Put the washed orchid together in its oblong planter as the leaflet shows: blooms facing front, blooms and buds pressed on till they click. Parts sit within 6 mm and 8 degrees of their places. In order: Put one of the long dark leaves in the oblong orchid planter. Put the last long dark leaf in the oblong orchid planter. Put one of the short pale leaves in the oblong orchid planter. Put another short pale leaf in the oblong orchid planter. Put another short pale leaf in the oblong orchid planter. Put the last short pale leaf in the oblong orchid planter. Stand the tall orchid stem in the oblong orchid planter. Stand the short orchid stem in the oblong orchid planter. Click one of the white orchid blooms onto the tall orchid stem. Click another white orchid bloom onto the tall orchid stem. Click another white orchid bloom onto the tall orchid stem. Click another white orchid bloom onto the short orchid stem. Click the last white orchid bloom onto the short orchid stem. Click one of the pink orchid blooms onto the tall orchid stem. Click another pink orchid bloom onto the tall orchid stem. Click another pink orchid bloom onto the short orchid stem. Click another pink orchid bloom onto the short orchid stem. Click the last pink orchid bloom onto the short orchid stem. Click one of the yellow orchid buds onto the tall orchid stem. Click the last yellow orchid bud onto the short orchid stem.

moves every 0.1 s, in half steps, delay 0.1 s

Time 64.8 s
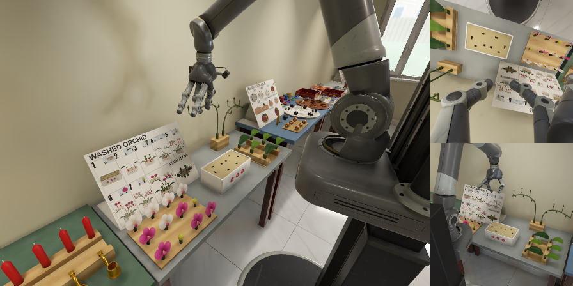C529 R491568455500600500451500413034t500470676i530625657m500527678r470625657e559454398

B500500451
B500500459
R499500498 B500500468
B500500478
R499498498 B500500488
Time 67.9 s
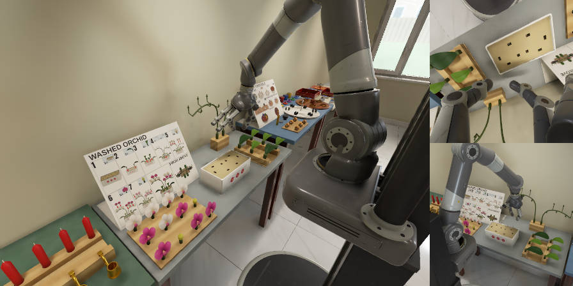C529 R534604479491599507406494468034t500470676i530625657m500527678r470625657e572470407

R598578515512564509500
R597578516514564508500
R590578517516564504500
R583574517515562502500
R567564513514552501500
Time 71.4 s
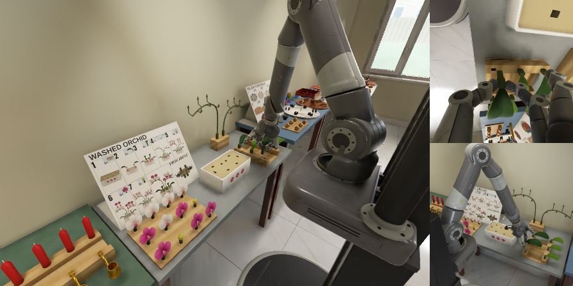C529 R566632486505594534420483558011t500482675i530597675m500517677r470597675e563479419

R445470482
R440470483501500497500e452496440
R438470479e461496440
R433472478501500497500e462500441
R418478473e457504442
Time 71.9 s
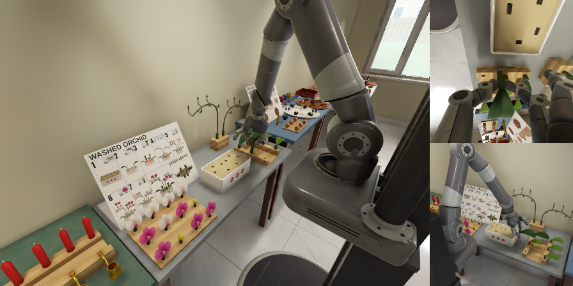C529 R550623480506594534420484558011t500482675i530595676m500517677r470595676e550477402

R414490471501502497500e452512448
R429512476e450522465
R453526484501500497500e458526486
R477528493
R492520498
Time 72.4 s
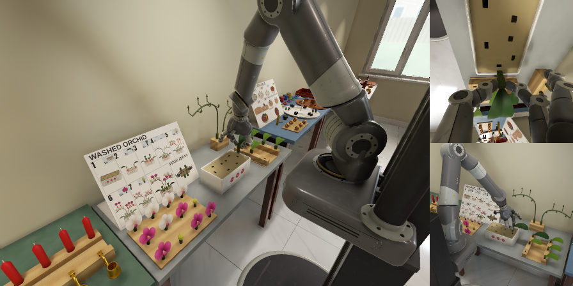C529 R532624474509593535421486559011t500482675i530595676m500517677r470595676e537481391

hold
R502502499
hold
hold
hold
hold
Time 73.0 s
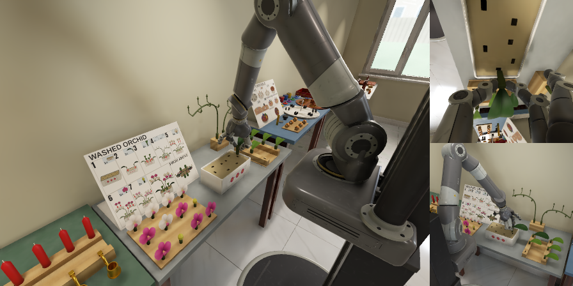C529 R532626474509593535420485559011t500482675i530595676m500517677r470595676e536482392

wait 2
R501506502
R501510502
R501510502
R501508502
R503510501
R502510499
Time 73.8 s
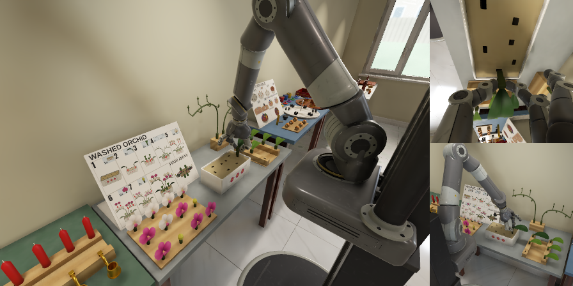C529 R532628475509593535420485559011t500482675i530595676m500517677r470595676e535483394

R500510500
R500510500499500503500
R501510502
R503510501498500501500
R500510500498500501500
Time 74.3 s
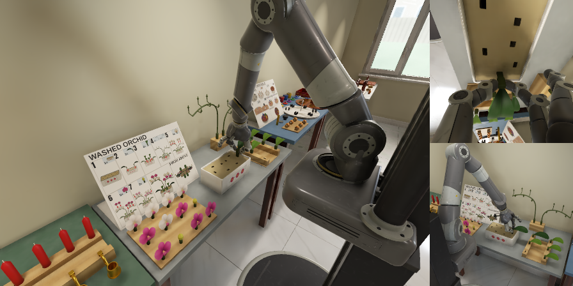C529 R532631475508594534421485559011t500482675i530595676m500517677r470595676e535484397

R500510500
R501510502498500501500
R500510500
R500510500
R500510500
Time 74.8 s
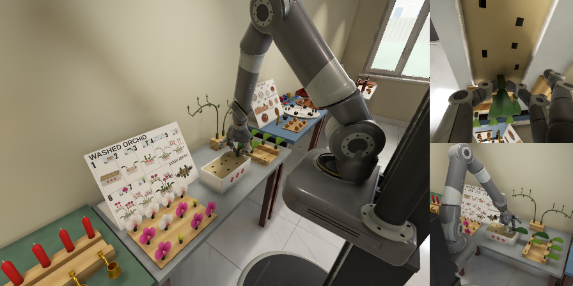C529 R532634475507594533421485559011t500482675i530595676m500517677r470595676e535486400

R500510500
R500508500
hold
hold
R500500500t500518492m500472487
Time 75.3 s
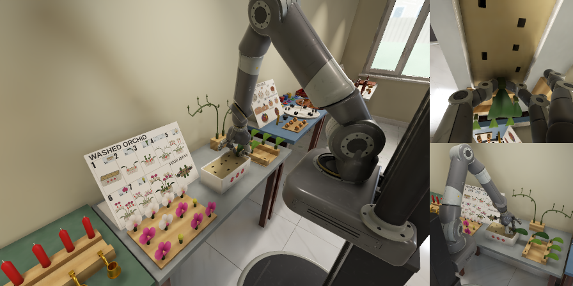C529 R532636475507594533421485559011t500483675i530595676m500517677r470595676e534487401

R499500498t500503499m500495499
Rt500499500m500501500
Rt500498500m500502500
R500500500t500497500m500503500
R500496500t500493500i500505497m500505500r500505497
R500482500t500489500i500516491m500509500r500516491
R500468500t500491500i500517491m500506500r500517491
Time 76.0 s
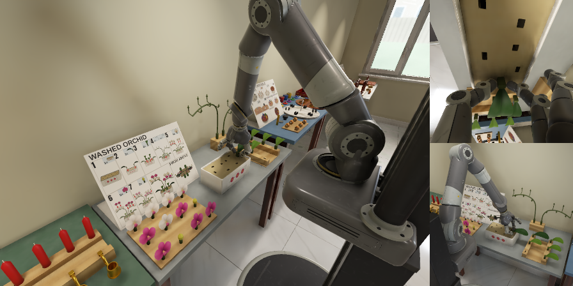C529 R532635475507594533421485559022t500477676i530597675m500522678r470597675e534486401

R501458502t500495500i500521487r500521487
R501454506498500501500i500515489r500515489
R505450523494502501500i500511492r500511492
R511446545488504503500
R520454575483504506500i500503497r500503497e532496548
